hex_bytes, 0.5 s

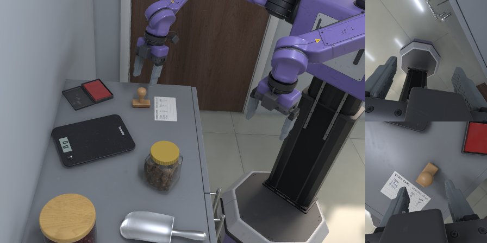R -37 768 1060, -16 97 -20, -79 0 61, 61. L 297 661 755, 0 100 0, -75 0 67, 94. Camera 884, 8 67 74, 99 -11 0

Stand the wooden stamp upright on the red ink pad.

7FB80188480080080058F800800800800800800000
